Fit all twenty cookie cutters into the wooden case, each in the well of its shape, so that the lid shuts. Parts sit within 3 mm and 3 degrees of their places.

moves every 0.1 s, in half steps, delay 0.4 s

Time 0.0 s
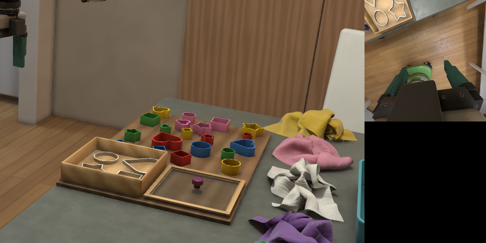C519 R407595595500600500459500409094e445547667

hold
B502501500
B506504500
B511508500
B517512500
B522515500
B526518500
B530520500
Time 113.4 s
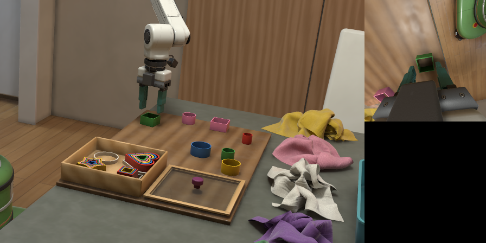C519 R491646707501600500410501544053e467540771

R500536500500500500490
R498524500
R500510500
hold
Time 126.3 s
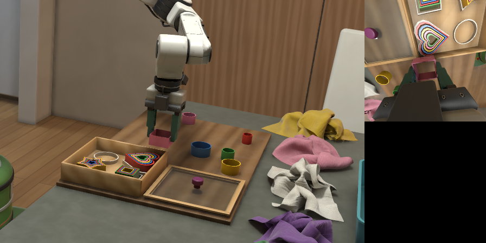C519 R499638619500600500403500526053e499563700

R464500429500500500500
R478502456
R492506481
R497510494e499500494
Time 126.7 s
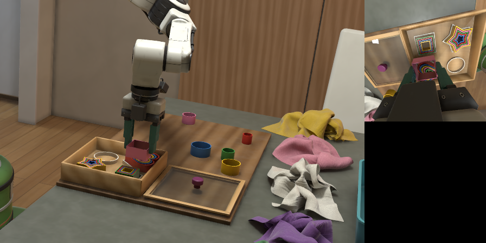C519 R487638596500600500404500527053e496565677

R500510500e500500498
R500508500
hold
R500502500
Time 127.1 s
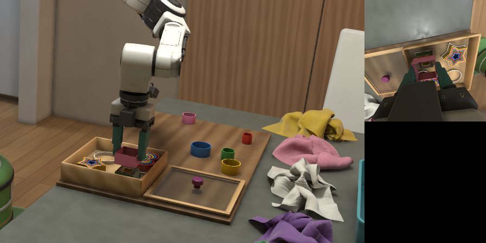C519 R484639590500600500404500527053e494565670

hold
hold
hold
hold
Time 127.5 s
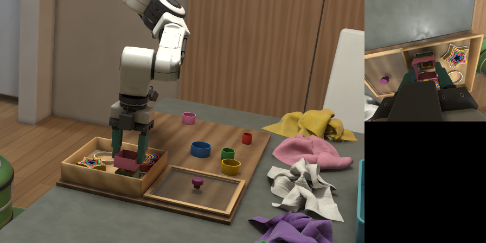C519 R484641590500600500404500527053e494566670

hold
R500506502
R500514504
R500522504
R498526502
R498530500
R500534500
R500526500
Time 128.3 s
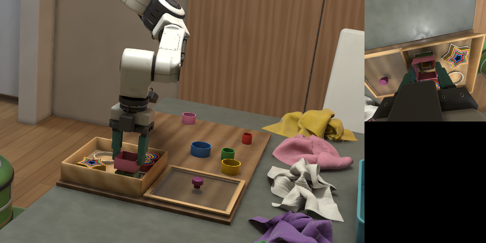C519 R484643590500600500404500527053e494567671

R500516500500500500505
R500508500
hold
hold
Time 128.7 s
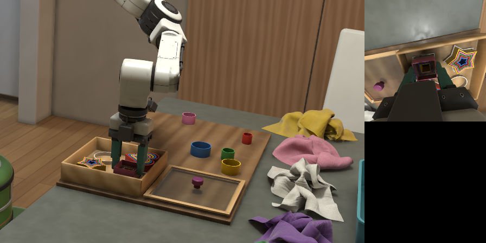C519 R484650590500600500404500527053e491570670

hold
hold
R500480500
R502462502e514480505
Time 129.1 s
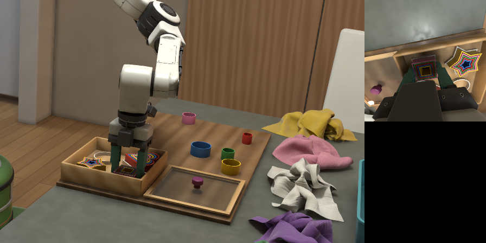C519 R484651590500600500404500527058e491571670

R505454508e519474510
R513458517500500500479
R533472539
R553490563
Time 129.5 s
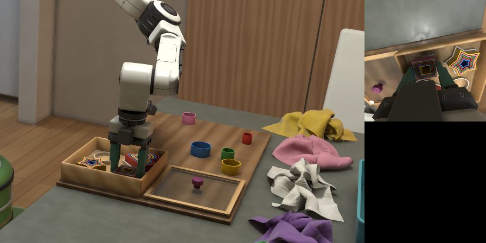C519 R484647590500600500404500527058e492569670

R569500582
R580500591500498500500e516490590
R584498598e514484592
R582498599e506486589
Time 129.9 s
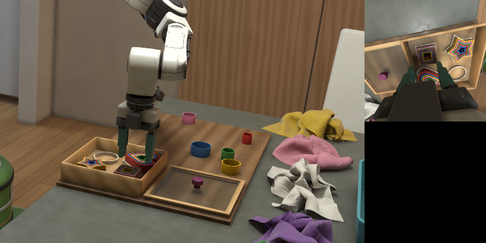C519 R491642599500600500404500527048e497566680

R582500597e501488582
R584500598e499486576
R584500598e496486572
R582500597e492488564
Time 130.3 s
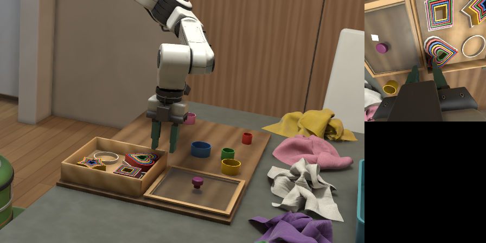C519 R508641619500600500403500526037e499564699

R582498597e491488557
R582498597500498500500e492488549
R584500598e492488541
R584500598e493488536
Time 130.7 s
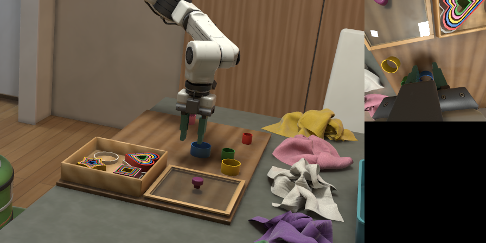C519 R526642640500600500403500526037e498561715

R584498598
R582498597
R576504591
R569510582502498498500
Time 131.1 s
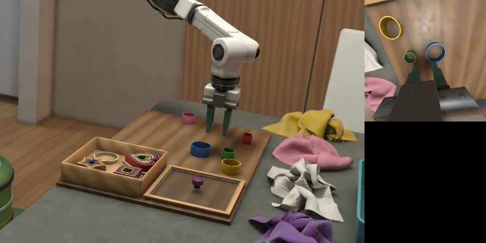C519 R544642662499600499403500525037e496558725

R551516561
R531518537500500498500
R515514515
R504510504
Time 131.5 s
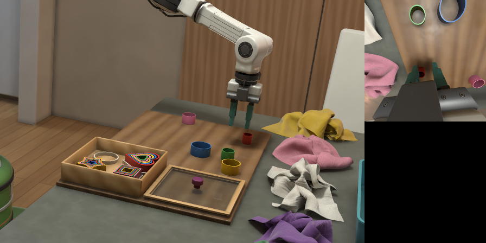C519 R561643682499600500403500525037e496558726

hold
hold
R500500498
hold
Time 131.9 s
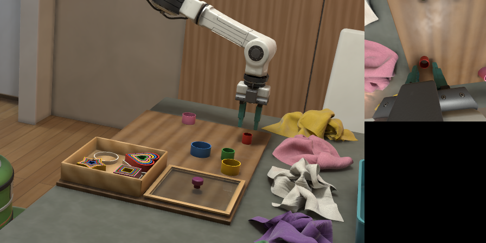C519 R565646687500600500403500525037e497559723

hold
hold
R502510498
R504522496
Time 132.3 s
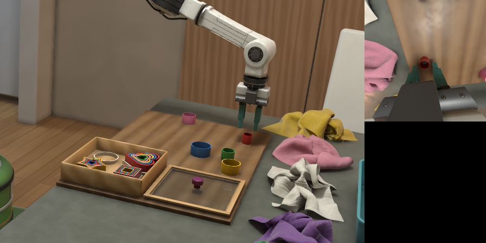C519 R565646687500600500403500525037e496559723

R502532496
R500534500500500500490
R500526502
R500512500
hold
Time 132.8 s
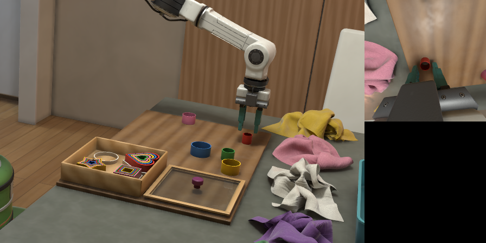C519 R566649686500600500403500525037e497561720

R500500500
hold
hold
hold
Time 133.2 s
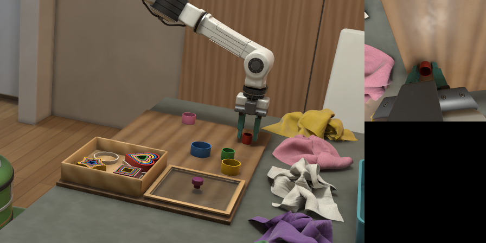C519 R566654686500600500403500525036e496563718

R500500500500500500497
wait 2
R500482500e505484510
R498462500
R496438498
R489428491
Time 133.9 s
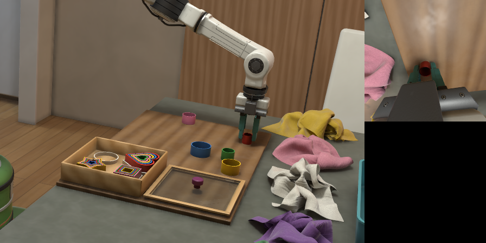C519 R566654686500600500403500525029e496563717

R470440479
R445466463
R420488447e489498531
R405496436
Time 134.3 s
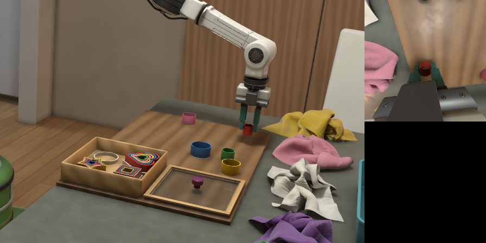C519 R565642685500600500403500525029e497557725

R398500431
R396500429500502502500
R398500429e499510494
R396500431e501510488
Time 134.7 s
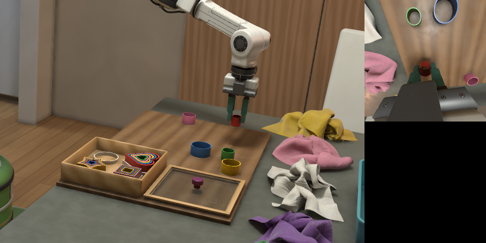C519 R549638675501600500403501525029e494556732

R396500429e504512480
R396500429
R398500429
R398500429
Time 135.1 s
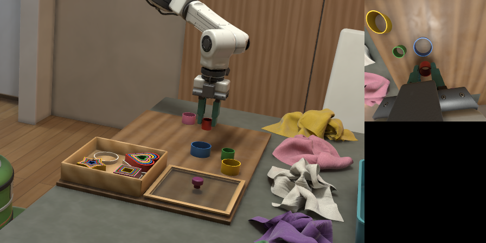C519 R527638660500600500403500525029e493558732

R398500431502502500500
R398498431
R396500431
R398500431e502526426
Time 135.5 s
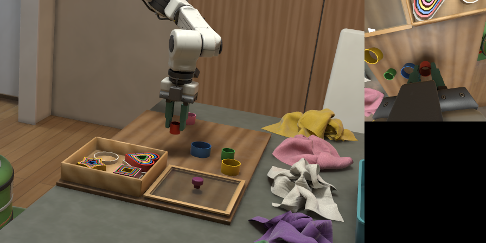C519 R505638644500600500403500525029e494563725

R403500433e501522424
R413500440
R436500456
R460502472498502502500
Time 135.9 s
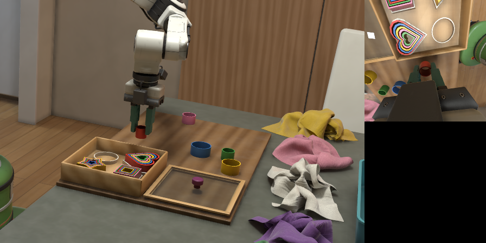C519 R482638629500600501403500526029e495569710

R483506488
R494510497
R500510500
R500508500
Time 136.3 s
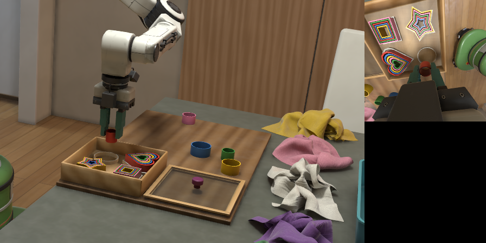C519 R468638619500600500404500527029e494573698

hold
R500502500
hold
hold
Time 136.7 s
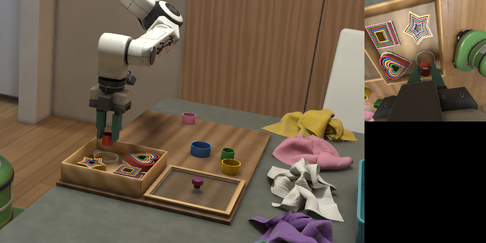C519 R467641619500600500404500527029e493574697

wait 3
R498508500
R498516502
R498522502
R500524500
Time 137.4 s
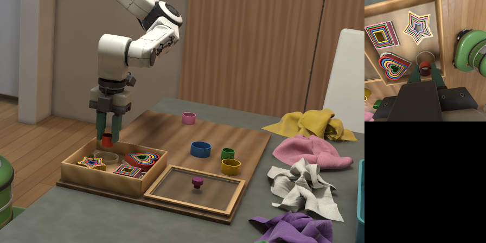C519 R467641619500600500404500527029e493574697

R500530500
R500534500
R500528500
R500518500500500498505
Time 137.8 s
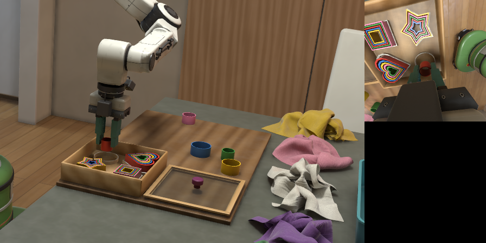C519 R467645619500600500404500527029e492576697

hold
hold
hold
hold
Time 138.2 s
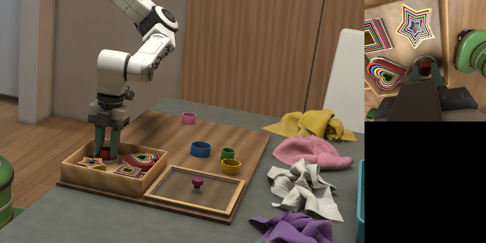C519 R467651619500600500404500527030e490578697

hold
hold
hold
R500482500
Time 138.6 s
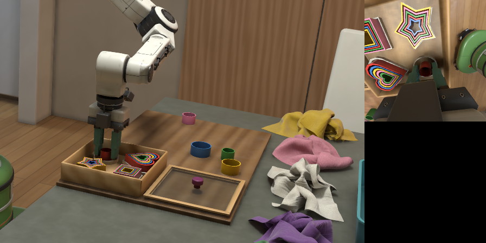C519 R467652619500600500404500527034e490578697

R500464500
R508454503
R519456508500500500509
R547472516e518472524
R576490529
R601498539502498502500
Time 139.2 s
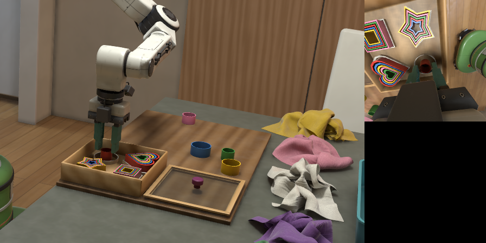C519 R468645619500600500404500527034e492576698

R617500544
R625500545500498500500
R627500545
R625500545
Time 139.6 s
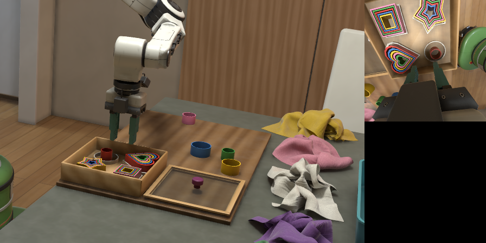C519 R483642625500600501404500526043e495570705

R624500547e510472521
R625498545
R625500545500498498500
R617506544
